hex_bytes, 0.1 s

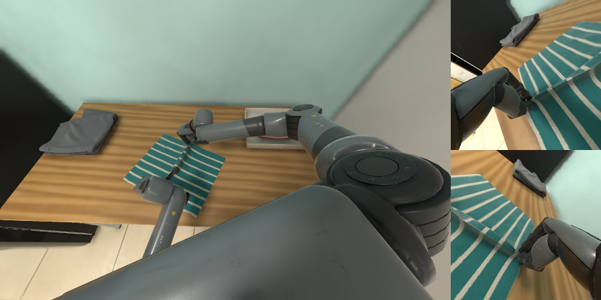R -191 633 445, -2 100 1, -92 -2 38, 0, tips 17 31 122, 23 45 123, 6 44 123, -13 48 121. L -298 634 195, -3 100 1, 92 3 -40, 0, tips 16 -34 123, 24 -49 125, 6 -50 124, -13 -48 121. Base. Head -22 58. Camera 1487, 0 85 53, 100 0 0

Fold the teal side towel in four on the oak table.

7FF809776800800800FFF8008008008008008008008008008008008008057FC771800800800FFF800800800800800800800800800800800800800800800800800
